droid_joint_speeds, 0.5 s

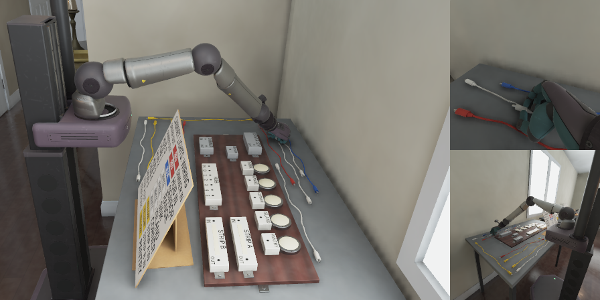R joints -1 77 26 61 26 3 -17, 739 267 798, 0 53 -85, 100 0 -1, 1, tips 19 33 107, 19 54 108, 6 44 70, -10 40 63, -21 39 56. Torso joints 708. Base. Camera 322 -1207 1510, 12 88 -46, 99 -10 6

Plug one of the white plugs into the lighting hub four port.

[-0.01, -0.10, -0.04, 0.05, 0.01, 0.05, 0.03, 1.00, 0.001, 0.004, -0.001, 0.001, -0.005, -0.002, 0.000, 0.000, -0.009, 0.000, 0.000, -0.005, -0.002, 0.002, -0.008, 0.000, 0.000, 0.000, 0.000]
